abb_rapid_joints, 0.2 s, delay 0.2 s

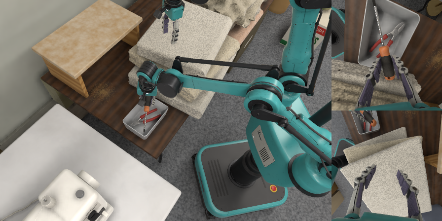R joints 35 21 107 0 90 -54, 474 -487 1053, 0 0 -100, 33 -94 0, 64. L joints -38 67 113 4 88 114, 603 -286 833, -1 -8 -100, 97 -23 1, 32. Torso joints 128. Camera 691 296 1791, -15 -48 -87, -98 18 7
T_ROB_R: MoveAbsJ [34.8,21.0,107.4,0.2,89.9,-54.1], vmax, fine, tool0;
T_ROB_R: g_MoveTo 63.6;
T_ROB_L: MoveAbsJ [-37.5,66.7,113.2,4.3,87.6,113.9], vmax, fine, tool0;
T_ROB_L: g_MoveTo 31.8;
Set_torso [127.5];

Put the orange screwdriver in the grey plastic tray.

T_ROB_L: MoveAbsJ [-37.7,72.2,117.8,4.3,87.5,115.1], vmax, fine, tool0;
T_ROB_L: g_MoveTo 22.2;
